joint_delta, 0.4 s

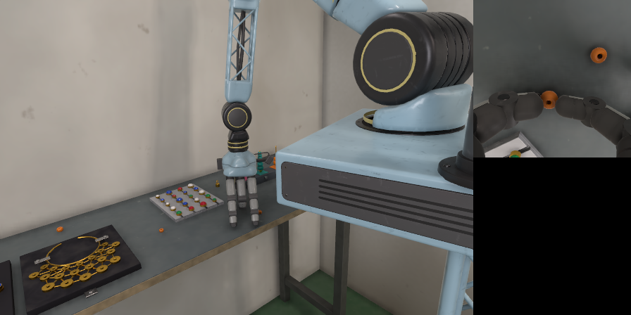R joints 21 46 10 131 -59 8 -87, 512 -92 15, 0 1 -100, -67 74 1, 11, tips 0 -21 158, 30 107 170, 0 13 160, -30 106 171. Torso joints 610. Base. Camera -55 582 457, 62 -72 -31, -77 -63 -7

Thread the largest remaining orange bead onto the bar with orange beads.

R610450567488628572310489t500503498i500491505m500495498r500492505 B500500500
